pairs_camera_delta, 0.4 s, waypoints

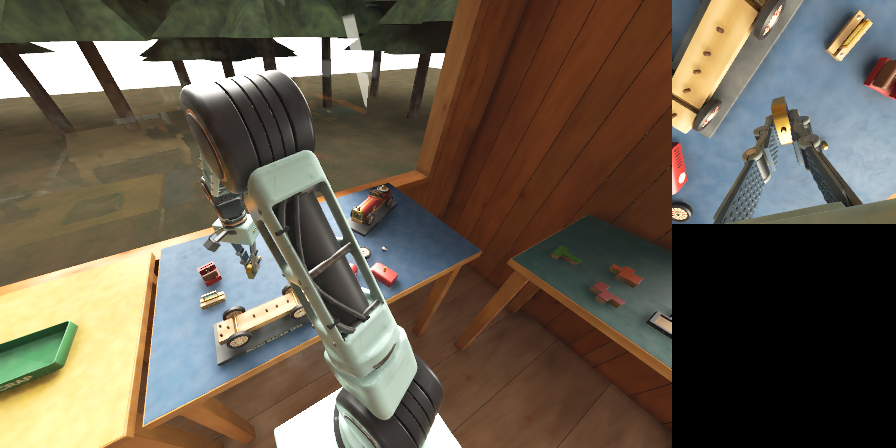R -262 126 697, 0 75 66, -99 -11 13, 15. Base. Camera 677, 0 -76 -65

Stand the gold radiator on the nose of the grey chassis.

position x=-36 y=+66 z=-108 rotation rx=-0.3 ry=-20.3 rz=-17.9 grip=-8
